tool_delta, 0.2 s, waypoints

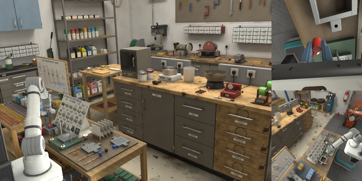R -750 822 1854, -3 100 -6, 80 7 59, 20. Base. Camera 954, -1 29 96, 100 5 0

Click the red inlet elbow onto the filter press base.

R452492506503496550480 B500500500
